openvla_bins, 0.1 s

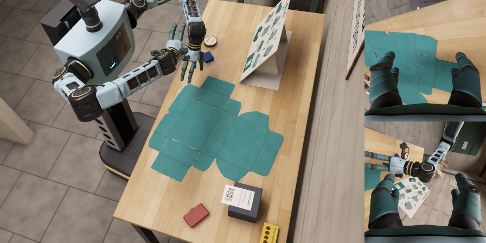R -3 -321 1344, 26 -53 81, -14 -85 -51, 112, tips 19 -66 131, 19 66 131, -19 66 131, -19 -66 131. L 48 -233 1596, -6 76 64, 48 -54 69, 112, tips 19 66 131, 19 -66 131, -19 -66 131, -19 66 131. Base. Camera 2119, -10 -54 -84

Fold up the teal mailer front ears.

146 148 110 142 154 149 255 128 128 128 128 128 128 128 128 128 128 128 128 128 128 128 128 128 128 255 128 128 128 128 128 128 128 128 128 128 128 128 128 128 128
